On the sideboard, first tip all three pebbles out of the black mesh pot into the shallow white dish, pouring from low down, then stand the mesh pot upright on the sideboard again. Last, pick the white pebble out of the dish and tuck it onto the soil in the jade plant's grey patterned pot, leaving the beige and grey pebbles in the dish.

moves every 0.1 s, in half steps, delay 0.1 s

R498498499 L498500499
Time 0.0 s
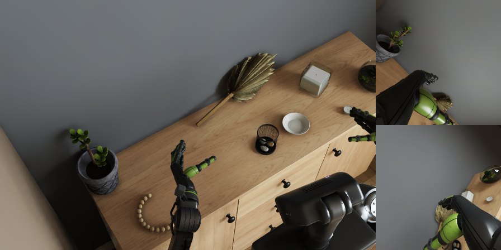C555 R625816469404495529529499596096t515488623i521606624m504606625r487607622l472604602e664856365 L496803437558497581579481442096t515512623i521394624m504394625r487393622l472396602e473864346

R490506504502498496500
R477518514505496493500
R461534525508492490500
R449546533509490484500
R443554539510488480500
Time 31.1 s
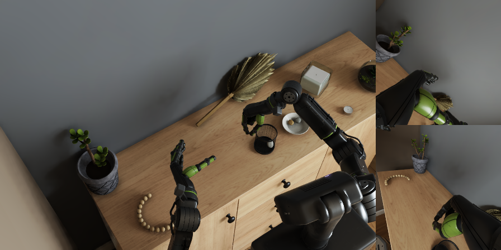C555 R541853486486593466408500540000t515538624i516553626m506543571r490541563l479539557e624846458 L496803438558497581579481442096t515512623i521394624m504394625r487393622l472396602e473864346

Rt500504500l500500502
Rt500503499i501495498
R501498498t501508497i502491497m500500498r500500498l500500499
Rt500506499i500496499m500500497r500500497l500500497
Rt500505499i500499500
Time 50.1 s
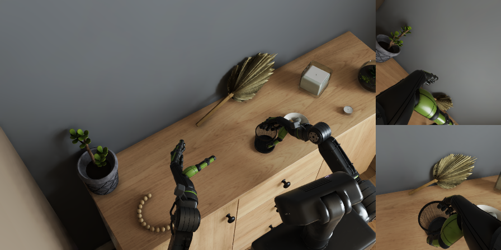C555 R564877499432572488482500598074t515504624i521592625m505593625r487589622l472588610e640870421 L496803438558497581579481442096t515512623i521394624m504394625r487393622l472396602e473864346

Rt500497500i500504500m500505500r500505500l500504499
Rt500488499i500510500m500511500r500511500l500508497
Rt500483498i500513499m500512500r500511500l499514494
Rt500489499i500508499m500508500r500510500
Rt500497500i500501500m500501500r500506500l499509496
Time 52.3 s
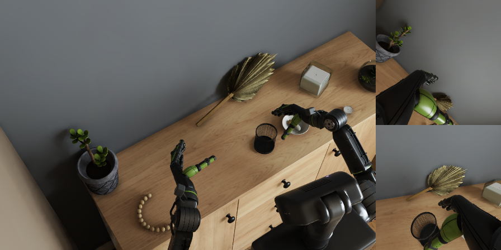C555 R576860503432572488483500598096t515490624i521603625m504604625r487604622l472602603e648863428 L496803438558497581579481442096t515512623i521394624m504394625r487393622l472396602e473864346

R517462511
R508478506
hold
hold
hold
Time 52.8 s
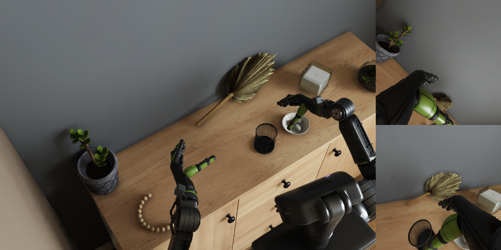C555 R579852507432572488483500598096t515490624i521603625m504604625r487604622l472602603e649859433 L496803438558497581579481442096t515512623i521394624m504394625r487393622l472396602e473864346

Rm500499500
Ri498501500m500485499r500493501l500499501
Rt500499500i496502499m500460487r500466495l502480506
Rt500498499i495502499m501445464r502439470l506450497
Rm502456453r503446450l507439470
Rm502479463r502471451l504459454
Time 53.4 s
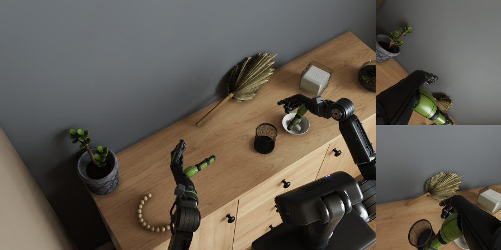C555 R579852507432572488483500598077t515488623i517605624m505555603r488555607l476567607e649859433 L496803438558497581579481442096t515512623i521394624m504394625r487393622l472396602e473864346

Rr501494475
Rm500499494l500500481
Rr500500498
Rr500501496l501500496
Rr500500498
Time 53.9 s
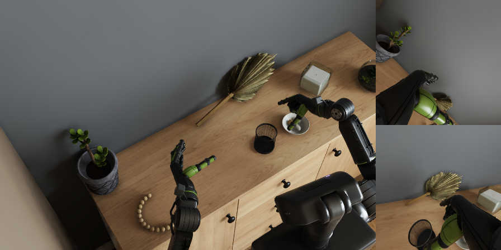C555 R579852507432572488483500598071t515488623i516605624m506543574r490540568l478539561e649859433 L496803438558497581579481442096t515512623i521394624m504394625r487393622l472396602e473864346

R503498499499502497500t500518502i499489502r500500498
R509502504496508494500
R515508511493514491500t500516501i500488501
R520512515490520487500t500511500i500490500
R523514518490524487500t500512500i500491500
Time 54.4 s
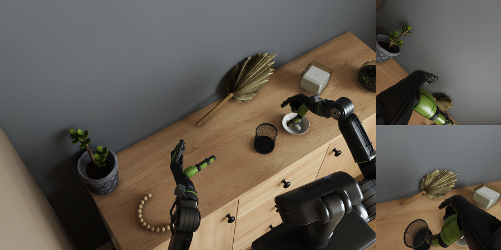C555 R582854509435575490490505599047t515506625i515592626m506543574r490540567l479539559e650858434 L496803438558497581579481442096t515512623i521394624m504394625r487393622l472396602e473864346

R523516518489526485500t500515500i500490500
R524518516490530483500i500490500
R524516514492530484500t500502500i500490500
R523516512493530486500t500501500i500490500
R522516509493532486500t500501500i500494500
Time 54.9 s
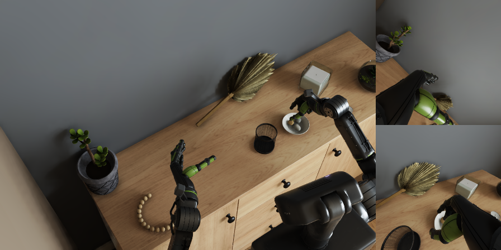C555 R590860515445584500522514597025t515519625i515576626m506543574r490540567l479539559e650856437 L496803438558497581579481442096t515512623i521394624m504394625r487393622l472396602e473864346

R520516508495532485500t500504499i500495499r500500499
R519514506495532485500t501514497i501487497m500500498r500500497l500500498
R516516502495532487500t500501500i500499500m500501500r500500499l500500501
R517516501496532490500m500500501l500500501
R518514499498532490500i499506501
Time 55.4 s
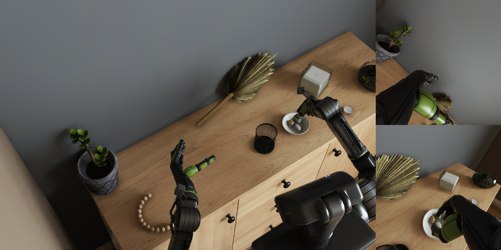C555 R595866517458590510552515584016t515525624i516569625m506544574r490540565l479539559e646856439 L496803438558497581579481442096t515512623i521394624m504394625r487393622l472396602e473864346

R517514496498534490500
R514512493498532490500
R514512493499530493500
R511510494500526494500
R509506493500520496500
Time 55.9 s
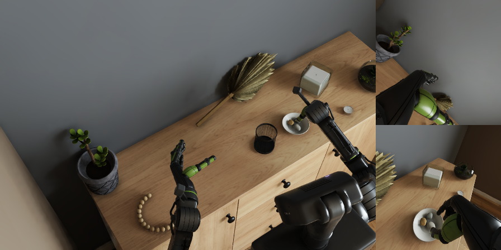C555 R600870516469593520575511565020t515522625i515572625m506543575r490540566l479539560e642858440 L496803438558497581579481442096t515512623i521394624m504394625r487393622l472396602e473864346

R505502493499512497500
hold
R501498498
hold
hold
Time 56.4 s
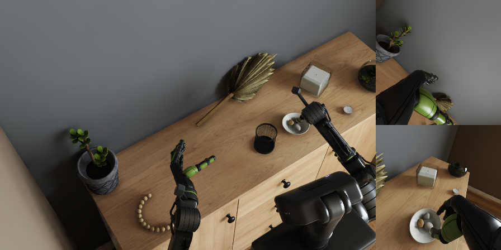C555 R601870516471593521578510561020t515522625i515572625m506543575r490540566l479539560e641859440 L496803438558497581579481442096t515512623i521394624m504394625r487393622l472396602e473864346

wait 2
Rt500496501i500505501m500500504
Rt500486502i500516502m499504520
Rt500474500i504523501m498525542
Rt500471498i506525499m498548545
Rt500478497i505518498m500558530
Ri505511497m502538509
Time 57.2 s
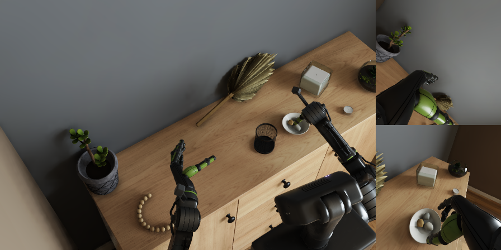C555 R601870516471593521578510561077t515495625i519598626m504575622r490540566l479539560e641859440 L496803438558497581579481442096t515512623i521394624m504394625r487393622l472396602e473864346

Rm502521500
hold
Rt500505501i501493501m500493500
R498500499496502500500t500516501i501484501m500488500
R496502500488506502500i500484501m500488500
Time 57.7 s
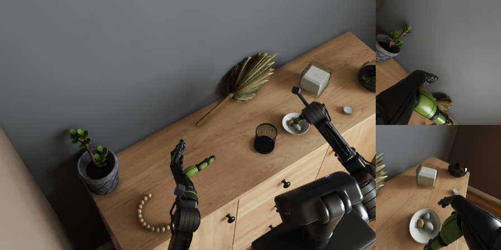C555 R601870516471593521578511561095t515491624i523601625m506601625r490540566l479539560e640859440 L496803438558497581579481442096t515512623i521394624m504394625r487393622l472396602e473864346

R492504503483510504500t500513500i500487500m500488500
R491506505479510504500t500512500i500494500m500488500
R490506502477510503500t500507500i500494500m500489500
R490506502479512504500t500506500i500495500m500495500
R491506505479512504500t500504500i500497500e493470532
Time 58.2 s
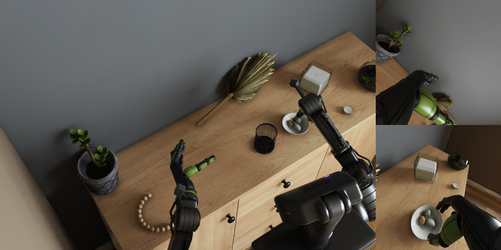C555 R599873517469595506583524550057t515511624i524584625m506582625r490540566l479539560e632856447 L496803438558497581579481442096t515512623i521394624m504394625r487393622l472396602e473864346

R491506505477512503500t501514499i500493500m500495499r500501498l500500498e518448540
R494506504478512502500t500503500i500498500m500497500r500501500l500500499e521446539
R495506502480510502500t500498500i500499500m501500500r500500501l501500500e510456532
R495504502483508504500i500502500e502468522
R495500502488508504500m500502500e496478516
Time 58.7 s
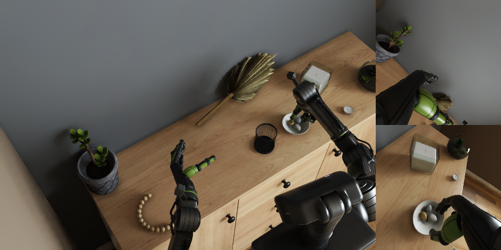C555 R597875518466594490587535535049t515516624i524579625m506579625r490540566l479539559e635844456 L496803438558497581579481442096t515512623i521394624m504394625r487393622l472396602e473864346

hold
hold
hold
hold
R501510498
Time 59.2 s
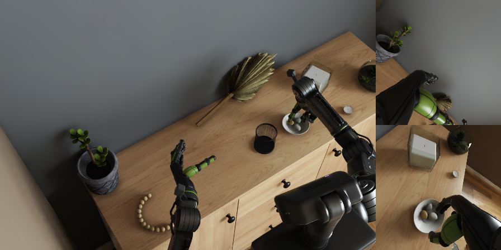C555 R596875518465593488587537531052t515513624i524580625m506581625r490540566l479539559e634843457 L496803438558497581579481442096t515512623i521394624m504394625r487393622l472396602e473864346

R501522498
R502528496
R502528496
R499524497
R499516497
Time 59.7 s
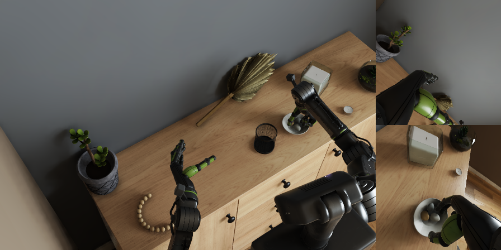C555 R596883518465593487587537531052t515513624i524580625m506580625r490540566l479539559e634846455 L496803438558497581579481442096t515512623i521394624m504394625r487393622l472396602e473864346

R499508497
hold
hold
hold
R501498498
